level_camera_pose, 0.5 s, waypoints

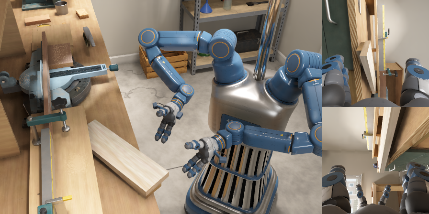R -3 899 972, -48 6 -88, 3 100 5, 115, tips 0 -72 116, 15 70 117, -15 70 117. L 100 904 803, -83 5 -55, -5 -100 -2, 115, tips 0 72 115, 15 -71 117, -15 -71 118. Camera 1808, 0 64 77, 100 0 0
R499725493452506412503600505115t500500500i500500500m500500500 L525726451417505445495400498115t500500500i500500500m500500500

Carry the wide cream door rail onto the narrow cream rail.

R499725493452506412503600505114 L526725450417505445495400498115m500500499
